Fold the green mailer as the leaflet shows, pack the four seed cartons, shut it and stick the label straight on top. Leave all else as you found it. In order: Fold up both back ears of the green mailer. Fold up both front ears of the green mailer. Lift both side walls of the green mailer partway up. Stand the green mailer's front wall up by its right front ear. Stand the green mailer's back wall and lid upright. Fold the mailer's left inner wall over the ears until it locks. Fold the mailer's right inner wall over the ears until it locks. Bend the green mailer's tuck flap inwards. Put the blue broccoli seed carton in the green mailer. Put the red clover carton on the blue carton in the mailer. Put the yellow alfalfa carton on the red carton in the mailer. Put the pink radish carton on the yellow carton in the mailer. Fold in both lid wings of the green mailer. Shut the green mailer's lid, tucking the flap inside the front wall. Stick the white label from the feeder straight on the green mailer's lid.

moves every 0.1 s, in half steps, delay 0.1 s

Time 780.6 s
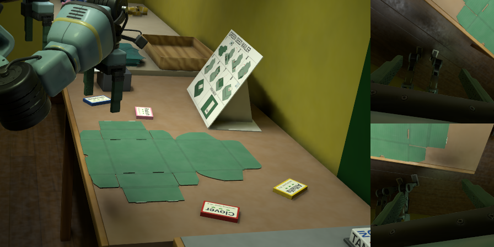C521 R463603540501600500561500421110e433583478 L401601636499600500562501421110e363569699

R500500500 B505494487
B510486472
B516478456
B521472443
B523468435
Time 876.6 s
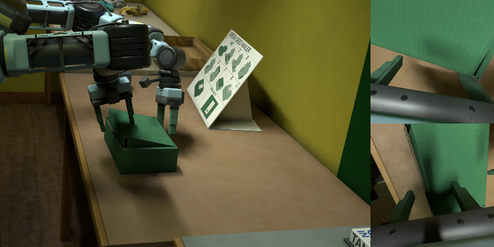C521 R468642602518598505594481529076e477569527 L500654624501596474469525592110e432583671

R492510498493500531500
R496512499495500521500
R497516497495500513500
R498508500
R500504500500500502500
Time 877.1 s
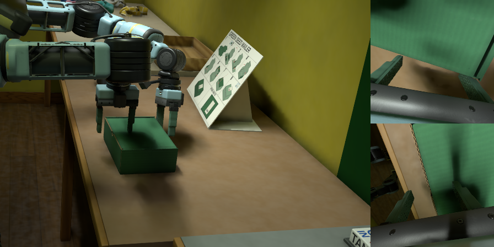C521 R467645601500600500595499530076e477574527 L501653624501596474469526592110e432583671

R500502500
hold
hold
hold
L502500500
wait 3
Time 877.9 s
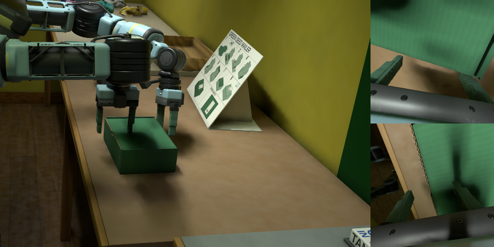C521 R467645601500600500595500530076e477574527 L501653624501596474469525592110e432583671

R500482500 L504474501499496498500
R502458499502502500495 L507444504497492495494
R510434494504502501500 L509410513494486490500e482450531
R520428486506502501491 L507400522493480486488
R542442471508504502500 L500422562491470479500
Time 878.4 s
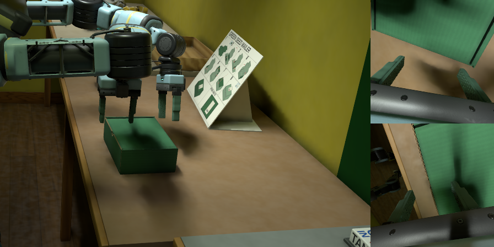C521 R468635601499600503596500529066e477570524 L502640626509595471463530588097e430577675

R560466455510506502495e504488431 L491458599487462476493e418480600
R572482447510506502500e501500428 L483484621486458474500e407498603
R575488446510504502494e499506428 L480492625486460474492e399508593
R577492444510504502500e497510434 L478498624486460474500e399510579
R577494444510504502495e495512437 L478498624486460474492
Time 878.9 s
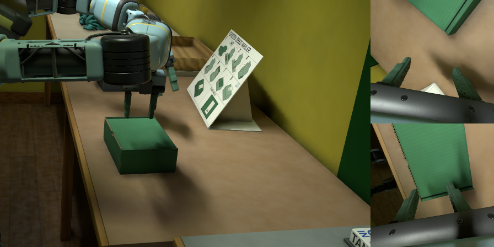C521 R488627586497599513597499524055e477568503 L498631657544585470443552564081e403573702

R577492446510504502500e493508445 L478498626488460474500
R577492444510506502495 L477498628487458476492
R577490444510506500500 L477496628486458474500
R577492444510506500494 L477496628486460474492
R575492446508504502500 L475496628488460474500e424516519
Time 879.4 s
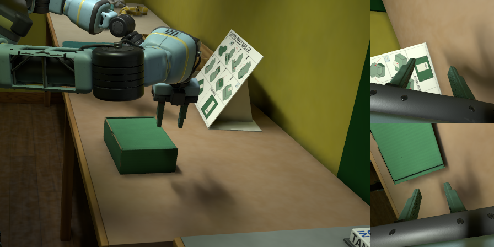C521 R508624571496597522598499520039e475572490 L492630691572567483440573533057e378578714

R577492444508504502495 L475496632488458474492e433510513
R577490444510506502500 L475496632488460474500
R575492444510506502496 L474496627488460474494
R567494450508504500500 L476496616489464477500
R559494459506504499500 L478496600491468479500
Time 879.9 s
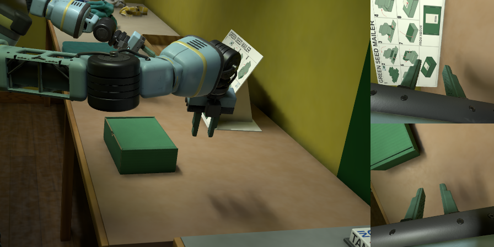C521 R528622556495595531599500516030e475574487 L486629725588548506452588503043e363582716

R544496470504504501500 L483496578492476484500
R532496479504502501500 L488498557495484488500
R517498490 L495498530497490495500
R505500495 L498500510498496500497
hold
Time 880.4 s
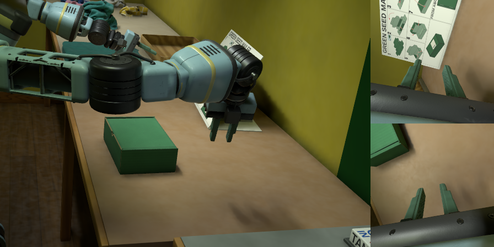C521 R535621551495594534599500514030e475575489 L483628737590541516460591492040e360585716

hold
hold
hold
B497501503
B487506510
B472511520
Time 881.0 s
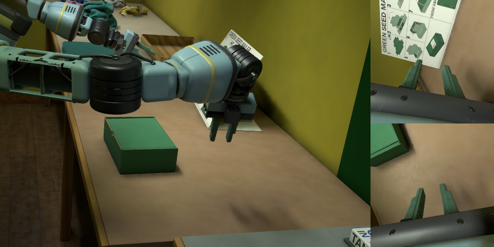C521 R534622553494594534599501515030e474575490 L480629739589541517459591492040e356585716

L491496502500500498500 B458516529
B450520535
B448521537
L500502500 B451519535
B459516529
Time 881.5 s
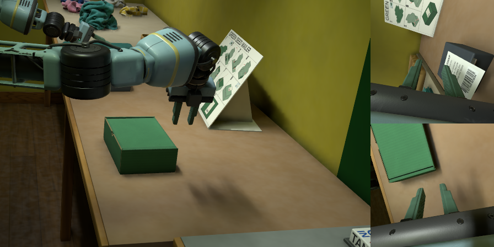C521 R506621577491594533596500528030e455575506 L429628754587540528462591487040e310585715

B471511521
B486506511
hold
hold
hold
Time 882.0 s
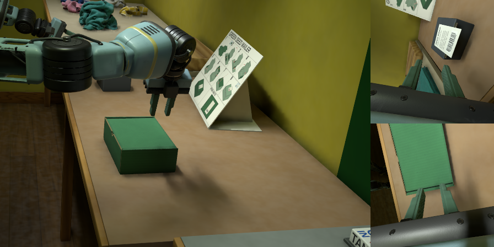C521 R498621583489594532595500531030e449575510 L414628757586541531462591486040e296585714

hold
hold
hold
hold
hold
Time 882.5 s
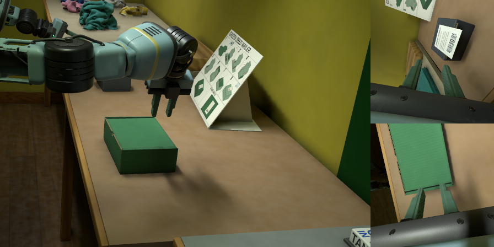C521 R498621583489594532595500531030e449575510 L414628757586541531462591486040e296585714

hold
L506514493501500494500
L513530487504500491500
L516538483505500489500
L516534483505500489500
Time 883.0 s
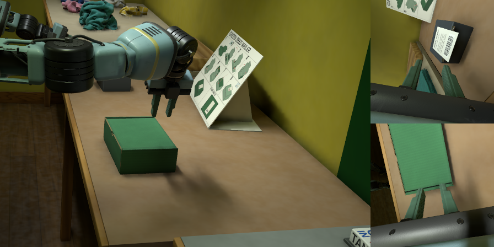C521 R498621583489594532595500531030e449575511 L416633754588535532467594488040e297593713

L512534484505500489500e503560488
L514534485505498489497e504564484
L524538487505498487500e516580477
L537548490506498485488
L544542498505500489500
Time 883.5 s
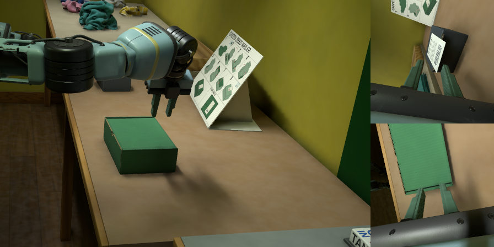C521 R497621583489594532595500531030e449575510 L422644751591523534478597492025e301613708

L545524509503500495495
L538502513
L525498508500498500480
L511496505
L504498501
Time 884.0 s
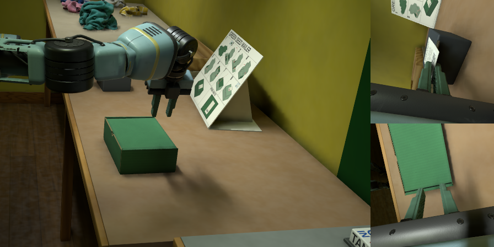C521 R497621583489594532595500531030e449575511 L430646753591520535481598493000e310618706

L502502500
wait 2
L500494500
L498484500
L497470497
L493460496
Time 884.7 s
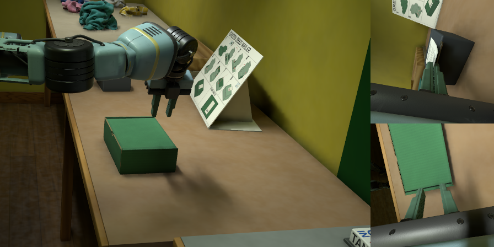C521 R498621583489594532595500531030e449575511 L430644752591521535481598492000e309615707

L490448498
L489442495
L488436489500502500500
L489436477
L504454441
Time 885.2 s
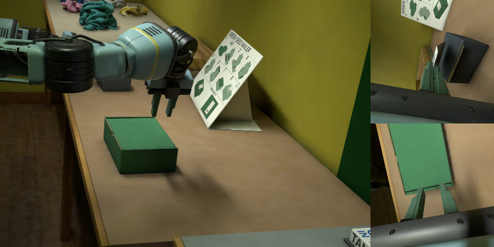C521 R498621583489594532595500531030e449575511 L428631751591521535481598493000e304605711

L523478403
L536498385
L540504384
L540506384
L538506384500502500500e546532488
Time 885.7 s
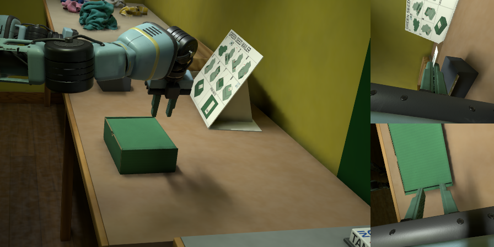C521 R498621583489594532595500531030e449575511 L434625724592521534480598493000e308609710

L538506384
L540506384
L538510384
L538508384500502500500
L538506384e573538460
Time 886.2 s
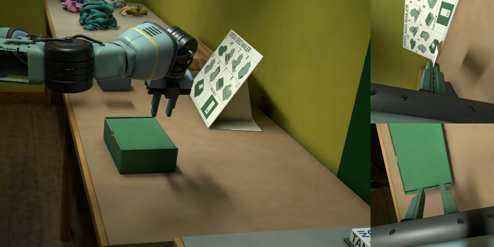C521 R498621583489594532595500531030e449575511 L444626696592521534480598493000e321617705

L538506384e577536455
L538506386e579536447
L538508386e577536438
L540506386500502500500e576530432
L538506384e573526427
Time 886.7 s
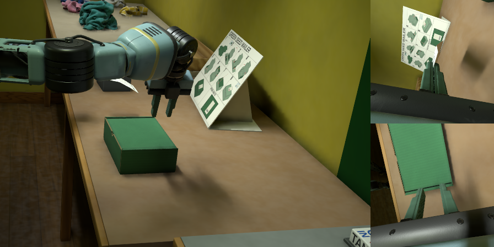C521 R498621583489594532595500531030e449575511 L455628661592521533480598493000e345629688

L538508384e572522423
L538506384e569516418
L538508384e564512413
L538506384498502500500e559506409
L536506383e553500406
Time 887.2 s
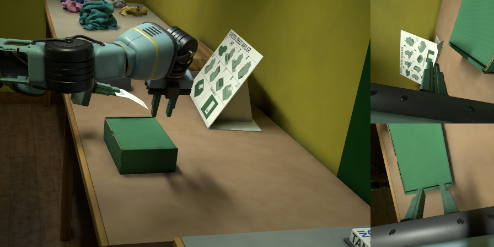C521 R498621583489594532595500531030e449575511 L465630630592520532481598494000e364633665

L535506387
L533506399
L527506414
L519504437500502502500
L514502458
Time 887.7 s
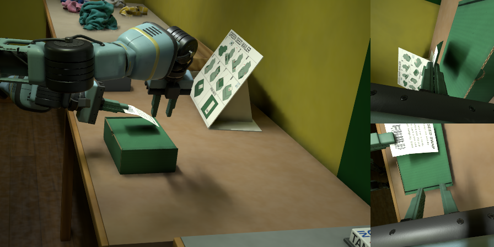C521 R498621583489594532595500531030e449575511 L474631603593520531481598493000e373631643

L507502479
hold
hold
L500500500
R500502502 L500502500
R497506512 L505514495
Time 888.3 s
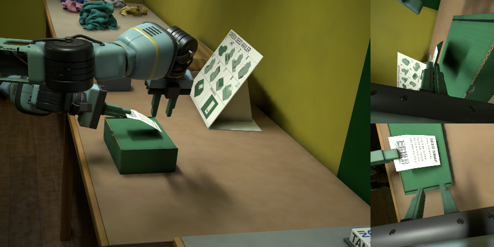C521 R497621583489594532595500531030e449575511 L475631599593521531480598493000e374631640

R492514525 L510526494500498500500
R486522540 L508528494
R484528550 L502526499
R483530555 L496526499499500506500e500502500
R482530557 L494526499498500510500
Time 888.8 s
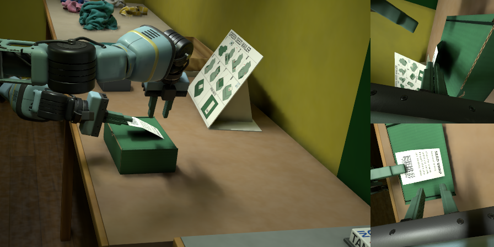C521 R495626592489594532595500531030e450578518 L476638598592522531480598493000e374632638

R483534555 L492524498495500513500
R482538549 L492522498495500513500
R487546536e498516526 L495520497495500511500
R491554520e498520516 L499518498498500510500
R494550509e499522506 L500510500
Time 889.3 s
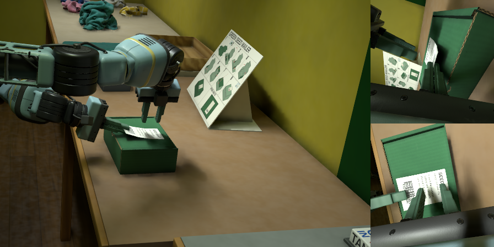C521 R491637605489594532595500531030e450583526 L475644597589533531469595489000e373633637

R496540501e498520500 L500502500500500502500
R498528500e498514500
R500516500 L500500500500500500514
R500516500500500500500 L500496500
L498494500500500500516
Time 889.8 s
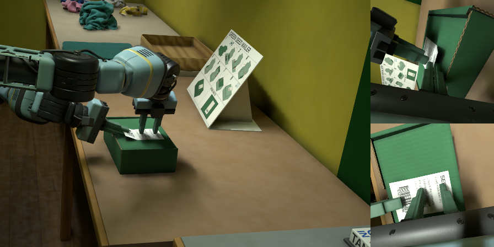C521 R490643605490594533595500531029e449586526 L475644597589534530468594489009e374632637

L485498494
R500516500 L472498489499500504505
L456484485498500508500
R498514500 L449468482497500514508
R494500499 L447458481493500521500
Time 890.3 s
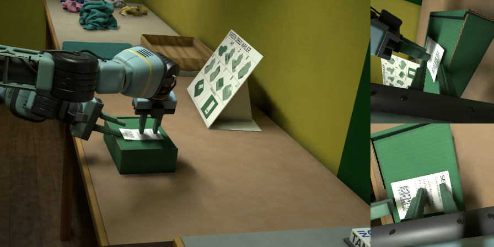C521 R490643605490594533595499531029e449586526 L469641595589535530467594489022e372634638

R484486496 L447456481489498528506
R464482489 L454456485489498530500
R449488482 L464458487491500531504
R459508484 L478466491491500529500
R479522493 L487472493492500523500
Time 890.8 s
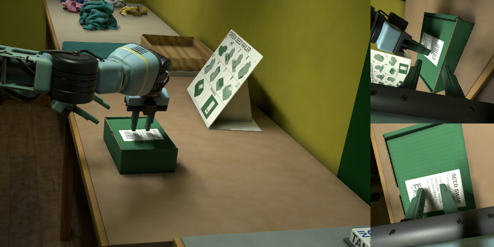C521 R482641603490594532595499531030e450585517 L456629591576560526443580481040e375630632

R492526498e499504496 L496484499495500513500
R498518500
R498516500500500502500
L500502500
hold
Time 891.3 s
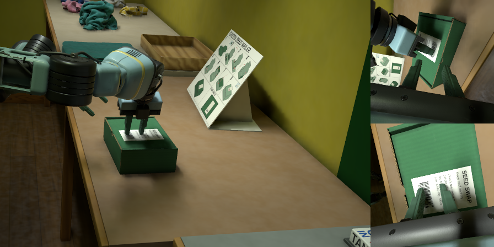C521 R480644602490594533595499531030e450585516 L455626590571567524437575478040e376628631

hold
hold
hold
L504500501
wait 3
R500498500
R500478498
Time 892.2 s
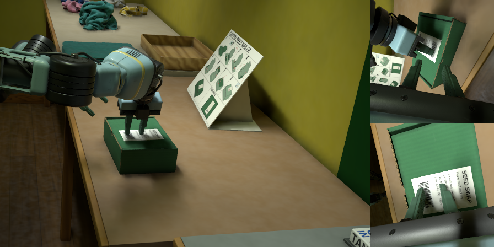C521 R480644602490594533595499531030e450585517 L455626590571567524437575478040e376628631

R504448491 L502500500
R511424478500500500507 L500500500
R522422452
R533430430500500500514e495466452
R538436419e494470449
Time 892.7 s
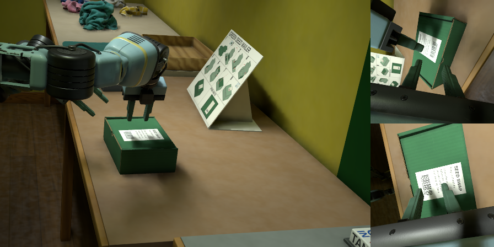C521 R484628594490594533595500531043e449577509 L456626590571567524437575478040e376628631

R535442422e492474457 Le505494503
R522462452
R508486483
hold
hold
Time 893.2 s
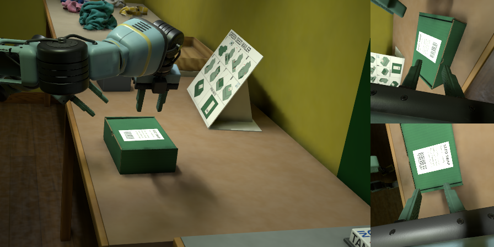C521 R489618581490594533595500531044e448574503 L456626590571567524437575478040e377628631

hold
hold
hold
hold
hold
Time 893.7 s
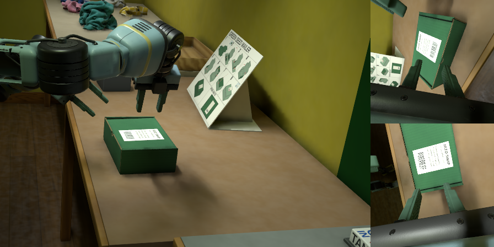C521 R489618581490594533595500531044e448574503 L456626590571567524437575478040e377628631

hold
hold
hold
hold
hold
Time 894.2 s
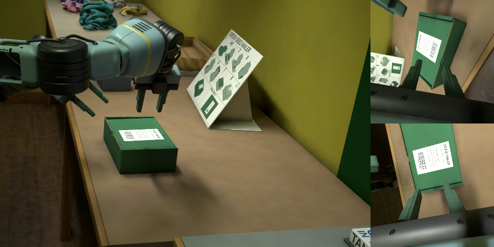C521 R489618581490594533595500531044e448574503 L456626590571567524437575478040e377628631

done
